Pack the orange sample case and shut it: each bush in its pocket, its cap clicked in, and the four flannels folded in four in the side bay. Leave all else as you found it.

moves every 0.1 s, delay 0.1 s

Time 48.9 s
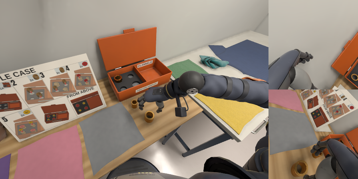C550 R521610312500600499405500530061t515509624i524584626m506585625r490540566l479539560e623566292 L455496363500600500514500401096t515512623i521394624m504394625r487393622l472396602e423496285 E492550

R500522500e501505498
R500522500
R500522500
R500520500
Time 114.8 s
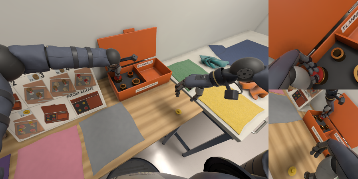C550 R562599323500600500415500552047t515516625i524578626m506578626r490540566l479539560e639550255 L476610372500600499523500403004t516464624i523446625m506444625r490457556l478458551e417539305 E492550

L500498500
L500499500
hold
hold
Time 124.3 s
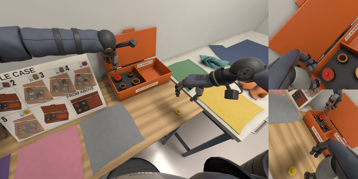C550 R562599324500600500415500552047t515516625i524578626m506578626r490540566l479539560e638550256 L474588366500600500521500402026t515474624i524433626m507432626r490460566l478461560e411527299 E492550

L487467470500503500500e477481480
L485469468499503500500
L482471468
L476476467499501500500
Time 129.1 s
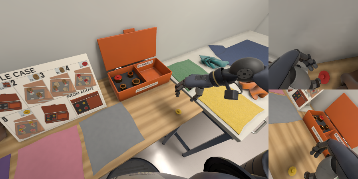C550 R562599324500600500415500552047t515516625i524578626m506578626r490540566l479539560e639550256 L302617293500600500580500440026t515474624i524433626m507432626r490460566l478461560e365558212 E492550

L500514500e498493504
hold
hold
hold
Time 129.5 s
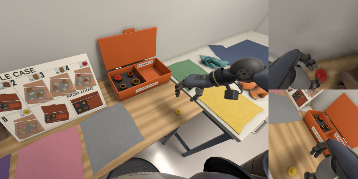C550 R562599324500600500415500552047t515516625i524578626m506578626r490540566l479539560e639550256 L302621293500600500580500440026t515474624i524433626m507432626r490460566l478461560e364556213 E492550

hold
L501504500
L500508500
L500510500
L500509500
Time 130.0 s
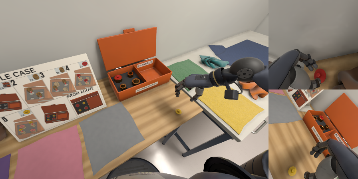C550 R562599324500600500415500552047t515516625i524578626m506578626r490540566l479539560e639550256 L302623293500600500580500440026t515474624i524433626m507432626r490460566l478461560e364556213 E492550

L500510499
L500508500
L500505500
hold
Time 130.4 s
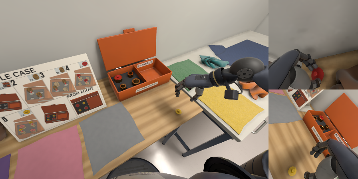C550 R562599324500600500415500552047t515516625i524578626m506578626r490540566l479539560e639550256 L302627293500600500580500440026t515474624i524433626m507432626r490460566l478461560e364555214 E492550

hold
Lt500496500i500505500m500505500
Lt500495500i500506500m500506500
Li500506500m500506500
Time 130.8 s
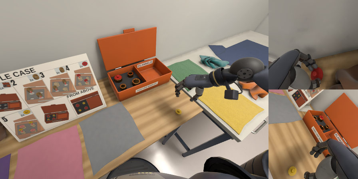C550 R562599324500600500415500552047t515516625i524578626m506578626r490540566l479539560e639550256 L302627293500600500580500440023t515473624i524435626m507435626r490460566l478461560e364555214 E492550

Lt500500499i500501500m500506500
Li500501499m500506500
Lm500506500
Lm500506499
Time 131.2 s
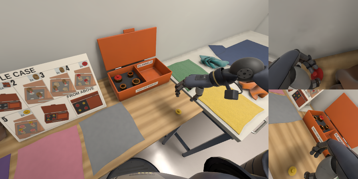C550 R562599324500600500415500552047t515516625i524578626m506578626r490540566l479539560e639550256 L302627293500600500580500440019t515473624i524436626m507442626r490460566l478461560e364555214 E492550

Lt500501501m500506500
Lt500497500i499502500m500502499
Lt501489498i499507499m499504498r500500498l501500498
Lt502480494i498511497m499507495r500500497
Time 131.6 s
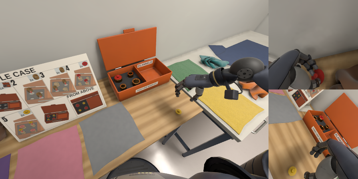C550 R562599324500600500415500552047t515516625i524578626m506578626r490540566l479539560e639550256 L302627293500600500580500440015t515472624i524438625m507447625r490460566l478461560e364555214 E492550

Lt501484495m499508496l501499497
Lt500487496m499510495r500500497
Lt498488497i500504499r500500497l501500497
Lm500510495l500500498
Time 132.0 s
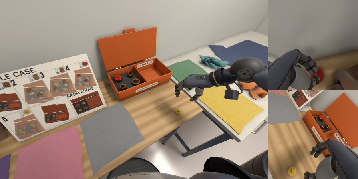C550 R562599324500600500415500552047t515516625i524578626m506578626r490540566l479539560e639550256 L302627293500600500580500440005t517467623i523444624m506448625r490460562l479460556e364555214 E492550

Lt498487496i500505498m500510495r500500497l500500498
Lt498486495i499506498m500511495l500500498
L500499500
L500493500t497485495r500499497l500499498
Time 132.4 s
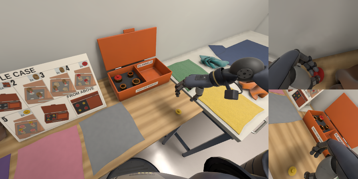C550 R562599324500600500415500552047t515516625i524578626m506578626r490540566l479539560e639550256 L302627293500600500580500440005t517467624i524445624m507448625r490460559l479460554e364555214 E492550

L500485500t497484495l500499498
L500477500t497483494
L500473500r499499499l500499499
L501471500
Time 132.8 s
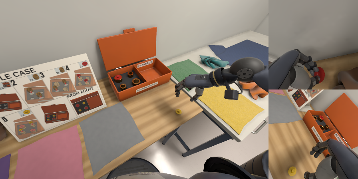C550 R562599324500600500415500552047t515516625i524578626m506578626r490540566l479539560e639550256 L302620293500600500580500440005t516467624i524445624m508449625r490459557l478459552e365556212 E492550

L500471500
L500471499r500498499
L501471498
L504470496
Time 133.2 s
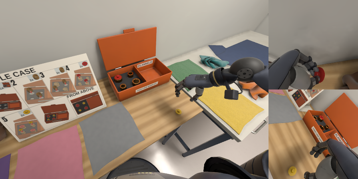C550 R562599324500600500415500552047t515516625i524578626m506578626r490540566l479539560e639550256 L302607293500600500580500440005t516467624i524445624m508449625r490457556l478458551e365556210 E492550

L506470494
L510467489
L514465484
L520465481
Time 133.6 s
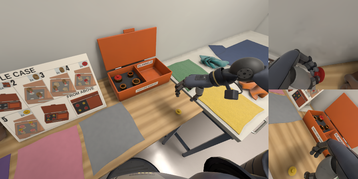C550 R562599324500600500415500552047t515516625i524578626m506578626r490540566l479539560e639550256 L305594289500600500580500440005t516467624i524445624m508449625r490457556l478458551e366558205 E492550

L525467482500501500500
L534470486500503500500
L542474492499505499500m497511494e506509487
L547478496499506499500e505508490
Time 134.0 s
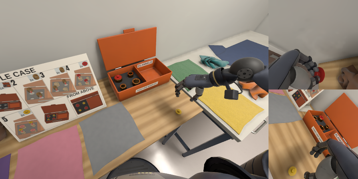C550 R562599324500600500415500552047t515516625i524578626m506578626r490540566l479539560e639550256 L317580282499600501578501438005t516467624i524445624m508449625r490457556l478458551e369561199 E492550

L549481499500506499500e504506492
L550483500500507499500e503504494
L551484502499507499500e500502501
L551487506499507499500
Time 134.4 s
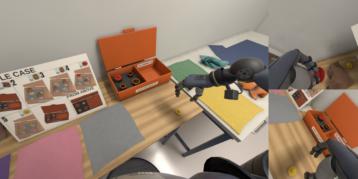C550 R562599324500600500415500552047t515516625i524578626m506578626r490540566l479539560e639550256 L338572282499600501572501431005t516467624i524445624m509449625r490457556l478458551e370563196 E492550

L552489511500508499500
L551492515500508499500
L551494518499508499500
L550497521499509499500
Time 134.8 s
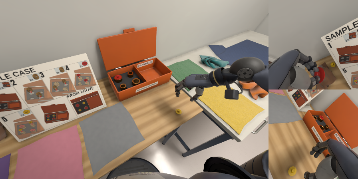C550 R562599324500600500415500552047t515516625i524578626m506578626r490540566l479539560e639550256 L359567286499600500565501424005t516467624i524445624m508449625r490457556l478458551e368560200 E492550

L548499524500509499500
L547500525500509499500
L547500525500509499500
L547500525500508499500
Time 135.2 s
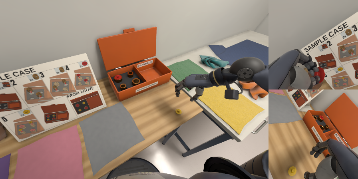C550 R562599324500600500415500552047t515516625i524578626m506578626r490540566l479539560e639550256 L380567296499600500554500416005t516467624i523445624m508449625r490457556l478458551e365554211 E492550

L547500524500508500500
L547500524500509500500
L547500524500509499500e499479539
L546500525500508499500e501476541
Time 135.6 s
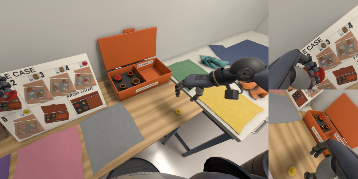C550 R562599324500600500415500552047t515516625i524578626m506578626r490540566l479539560e639550256 L400567306499600500543500410005t516467624i523445624m508449625r490457556l478458551e363545227 E492550

L546499525501508500500
L547500524500509500500t499483494m497512493
L547500524500509499500
L546501524500508499500
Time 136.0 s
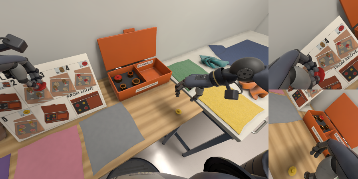C550 R562599324500600500415500552047t515516625i524578626m506578626r490540566l479539560e639550256 L420567317499600499532500405001t515465623i524444624m505454623r490457556l478458551e366536247 E492550

L546502525501508500500t502490497i498509497m501501500
L546503525501508500500t502496499i499506498m502498502e522483545
L546504524500507499500t501497500m502498502e525485543
L545505523500506499500t501494499i498508498m501500501e525489540
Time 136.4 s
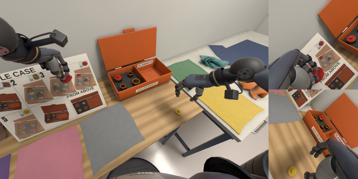C550 R562599324500600500415500552047t515516625i524578626m506578626r490540566l479539560e639550256 L439568328500600500521500402000t515465623i524443625m505457622r490457556l478458551e375529266 E492550

L543506523501506500500t501491498i498509497m500501500e527493538
L541507523501506500500t501489496i498510496m500501499e528494535
L540508522500505500500t501487496i498511496m500502499
L540509522501504499500t501485495i497511495m500503498
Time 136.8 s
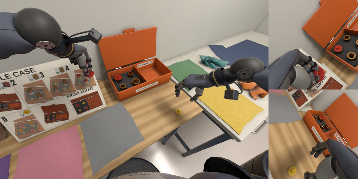C550 R562599324500600500415500552047t515516625i524578626m506578626r490540566l479539560e639550256 L458571337500600499512499401000t516465624i525443625m506457622r490457556l478458551e388526282 E492550

L540510522501504499500
L539512522500504500500t501484495i496513495m499505498
L539512521500504500500i497514495m499504498e535502526
L539512521501504500500e534502523
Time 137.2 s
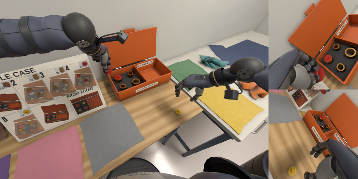C550 R562599324500600500415500552047t515516625i524578626m506578626r490540566l479539560e639550256 L475576347500600499506499400000t516465624i524443625m505459621r490457556l478458551e402527295 E492550

L539512522501504499500e534505521
L539513522501504499500e536507520
L538513522501503500500
L535514520501503500500
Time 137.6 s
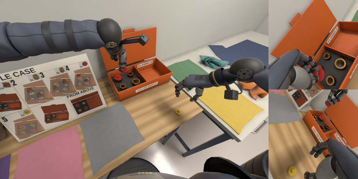C550 R562599324500600500415500552047t515516625i524578626m506578626r490540566l479539560e639550256 L491581356500600500501500400000t515464624i525444625m505459621r490457556l478458551e418530303 E492550

L530516517500503500500
L521520512
L513523509501501499500
L507526506t503487496i496512496m500502500
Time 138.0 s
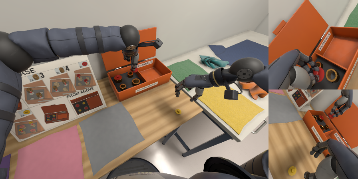C550 R562599324500600500415500552047t515516625i524578626m506578626r490540566l479539560e638550256 L503589363499600499497499400000t515464624i525444625m505459621r490457556l478458551e427536308 E492550

L503527504t503490497i497511496m500500501e505512503
L502524503
L502518502
L501510500
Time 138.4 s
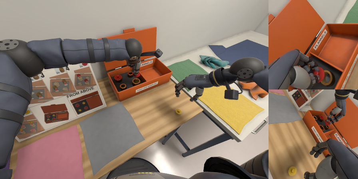C550 R562599324500600500415500552047t515516625i524578626m506578626r490540566l479539560e639550256 L505599365500600500497500400000t516465624i525444626m505459622r490457556l478458551e429540309 E492550

hold
hold
L499500500
hold
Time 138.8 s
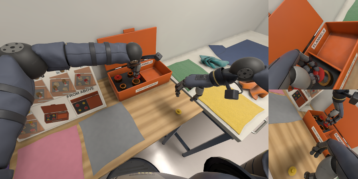C550 R562599324500600500415500552047t515516625i524578626m506578626r490540566l479539560e639550256 L505601365500600500497500400000t516465624i525444626m505459622r490457556l478458551e429541309 E492550

hold
L499503500500500499500
L499507499501500498500
L498509499501500498500
L498509500501500498500t503489497i496512496
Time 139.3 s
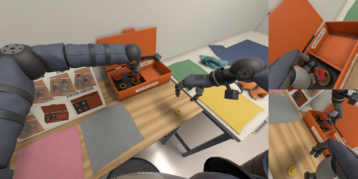C550 R562599324500600500415500552047t515516625i524578626m506578626r490540566l479539560e639550256 L505603365502600501497501400000t516465624i525444626m505459622r490457556l478458551e428543309 E492550

L498508500501500498500
L498509499501500498500
L498509499501500497500
L498508500
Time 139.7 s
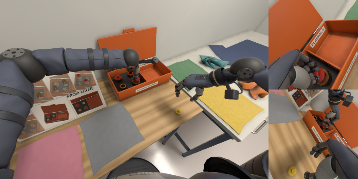C550 R562599324500600500415500552047t515516625i524578626m506578626r490540566l479539560e638550256 L504606365505600502497502400000t516466625i524444626m505459622r490457556l478458551e426546308 E492550

L499505500501500499500
hold
hold
hold
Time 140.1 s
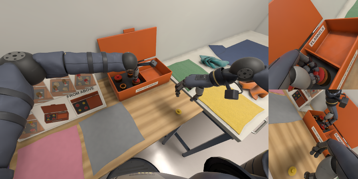C550 R562599324500600500415500552047t515516625i524578626m506578626r490540566l479539560e638550256 L504608365507600503497503400000t516466625i524444626m505459622r490457556l478458551e425547308 E492550

L500500500
hold
L501501500
L501502500
L500503500
L500502500
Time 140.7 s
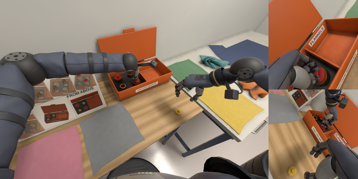C550 R562599324500600500415500552047t515516625i524578626m506578626r490540566l479539560e638550256 L504609365506600503497503400000t516466625i524444626m505459622r490457556l478458551e426547309 E492550

L500502500
L500502500
L500502500
L500502500
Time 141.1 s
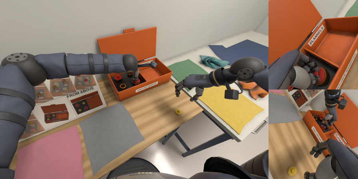C550 R562599324500600500415500552047t515516625i524578626m506578626r490540566l479539560e639550256 L504610365507600503497503400000t516466625i524445626m505459622r490457556l478458551e426548309 E492550

hold
hold
L500503500t503485495i496514494m500501499
L500504500t504482494i496515493m500502498
L499505500
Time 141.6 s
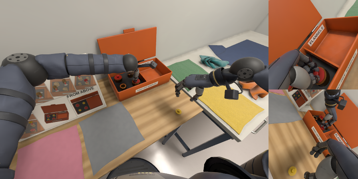C550 R562599324500600500415500552047t515516625i524578626m506578626r490540566l479539560e639550256 L504610365507600503497504400000t516466625i523445626m505460622r490457556l478458551e426548309 E492550

L499507500
L499508500t503481493m500499501
L499510500e500502500
L499511500e500503500
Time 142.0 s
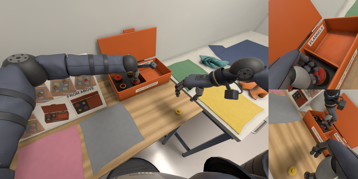C550 R562599324500600501415500552047t515516625i524578626m506578626r490540566l479539560e638550256 L504611365507600504497504400000t516465624i523444626m505461620r490457556l478458551e426548309 E492550

L499512501t501480493i498511496m500501500e500505500
L499514501e501504500
L499514501
L499514501
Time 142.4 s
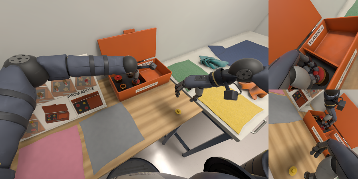C550 R562599324500600501415500552047t515516625i524578626m506578626r490540566l479539560e639550257 L504611365507600504497504400000t516464624i524444626m505462621r490457556l478458551e426548310 E492550

L499514502
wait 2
L499512502
L499510502
L499508502
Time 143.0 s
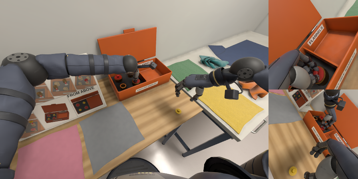C550 R562599324500600501415500552047t515516625i524578626m506578626r490540566l479539560e639550256 L504611365507600504497504400000t516464624i524443626m505462621r490457556l478458551e426548310 E492550

L499507501
L499505501
L500503501
L500501501
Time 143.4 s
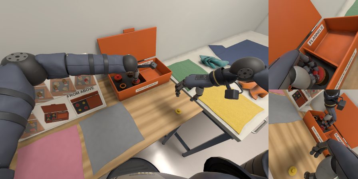C550 R562599324500600500415500552047t515516625i524578626m506578626r490540566l479539560e639550256 L504610365507600503497503400000t516464624i524443626m505461621r490457556l478458551e426547309 E492550

L500500501
L500500501
hold
Lt501483494i498512496m501500500
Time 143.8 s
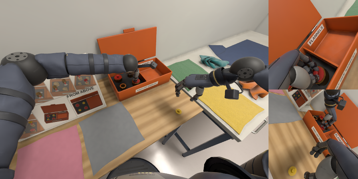C550 R562599324500600500415500552047t515516625i524578626m506578626r490540566l479539560e639550256 L504610364507600503497503400000t516464624i524443626m505461621r490457556l478458551e426547309 E492550

Lt501482493i498513495m500501499
L500500500t501486495i498511496m500499501
L500499500
hold
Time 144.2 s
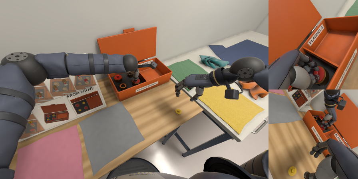C550 R562599324500600500415500552047t515516625i524578626m506578626r490540566l479539560e639550256 L504610364507600503497503400000t516464624i525443626m505461621r490457556l478458551e426547309 E492550

L500498500
Lt500491497i498508497m501497501
L500498500t500490497i498509497
Lt501488497i498510497m500499501
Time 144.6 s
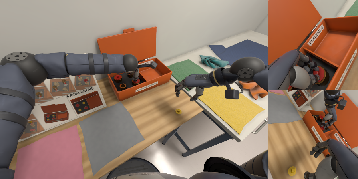C550 R562599324500600500415500552047t515516625i524578626m506578626r490540566l479539560e639550255 L504610364506600503497503400000t516464624i525443626m505460621r490457556l478458551e426547308 E492550

Lt501486496i497511496m500500501
Lt501484494i497512495m500501500
Lt502482493i496514495m500502499
L500500500t502481492i496514494m500502498
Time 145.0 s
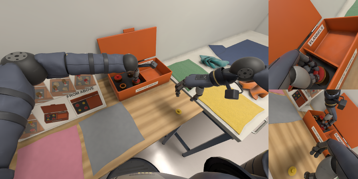C550 R562599324500600500415500552047t515516625i524578626m506578626r490540566l479539560e639550255 L504610364506600503497503400000t516463624i525443626m506460622r490457556l478458551e426547308 E492550

L500501500t502480492i496515494
L499502499t501484494i497514495m500501500
L499502500t501490497i498511497m500498502
L499502500t501492498i497510497m501497502
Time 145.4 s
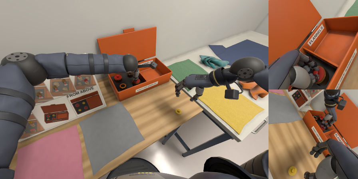C550 R562599324500600500415500552047t515516625i524578626m506578626r490540566l479539560e639550256 L504610365507600503497504400000t516464624i525443627m505460622r490457556l478458551e426547309 E492550

L500502500t501490497i497511496m500498501
Lt501487496
Lt502485495i497512495m500499500
Lt501488496i497509497m500501500
Lt500496499i499503499m500501500
Lt500501500i500499500m500499500
Lt500503500i500498500m500497500
Lt500504500i500497500m500495501
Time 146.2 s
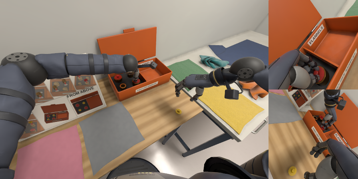C550 R562599324500600500415500552047t515516625i524578626m506578626r490540566l479539560e639550256 L504610365507600503497504400000t517465625i525441627m505460621r490457556l478458551e426547309 E492550

Lt500505500i500496500m500494501
Lt499513500i499489499m501478504r500502503l500501501
Lt498515500i499491499m501476503r500501503l501502505
Lt498515500i499495499m501475502r500502507l500501504
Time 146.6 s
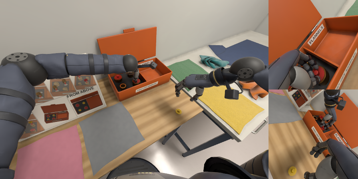C550 R562599324500600500415500552047t515516625i524578626m506578626r490540566l479539560e639550256 L504611364507600503497503400023t516475624i524432626m506442624r490458558l478459553e426547309 E492550

Lt499504500m501488501r500501503l500501503
Lt500495500r500503504l500500502
Lt500493500i500501500m500502501r500501503
Lr500500504l501500502
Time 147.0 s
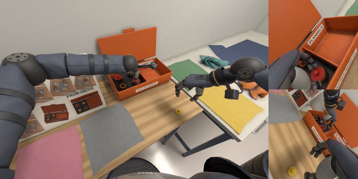C550 R562599324500600500415500552047t515516625i524578626m506578626r490540566l479539560e639550256 L504611364507600503497503400030t515476624i524432625m507430625r490461563l478460556e426548309 E492550

Lr500500502
Lt500498500i499502500r500500502l501501503
Rt500505500i500495500m500495500 L500499500t500493499i499504499m500504499r500500499l500500501
Ri500494500m500494500 L500494500r500500497l500500498
Rt500505499i500494499m500494499 L500488499t500496499m500503499l501500497
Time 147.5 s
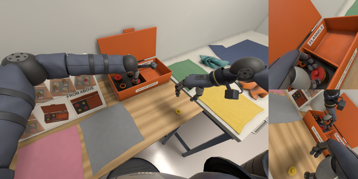C550 R562599324500600500415500552043t515518625i524575626m506576626r490540566l479539560e639550256 L504610365506600503497503400022t515471624i523435625m506432625r490460565l479461559e426547309 E492550

Rt500505499i500493499m500494499 L499484499t500504501i501497501m500499501r500500502l500500501
Rt500504500i500495500m500495500 L499483500m500499501r500500502l500500502
L499482500l500500502
R500501500t500503500m500498500 L498481498t500502500i500499500r500499501l500500501e497487498
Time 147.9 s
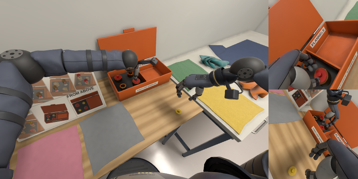C550 R562599324500600500415500552030t515524624i524568625m506568626r490540566l479539560e639550256 L504604364507600503497503400024t515473624i524433626m507433626r490460565l478461559e425544308 E492550

R500502499i500498499m500498499 L494478496499500501500e495484497
R500502499i499500500m500500499 L492479495499500502500e495485497
L495488496
Ri500501500m500501500
